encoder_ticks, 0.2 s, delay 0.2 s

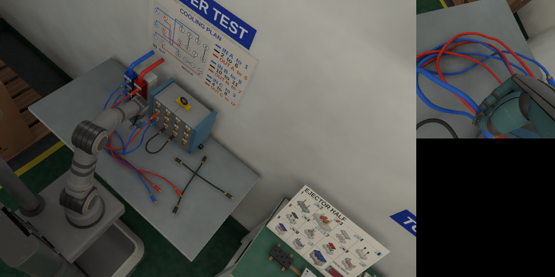R joints -17 20 -4 104 -160 -45 86, 471 123 174, 19 -37 -91, 1 93 -38, 7, tips 12 29 104, 14 47 105, 3 51 105. Torso joints 576. Base. Camera -75 -430 1392, 50 19 -84, 61 -77 19
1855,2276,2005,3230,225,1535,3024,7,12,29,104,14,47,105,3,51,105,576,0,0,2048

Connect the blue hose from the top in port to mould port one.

1751,2439,1866,2982,294,1409,2936,0,15,50,95,16,33,99,4,42,102,576,0,0,2048
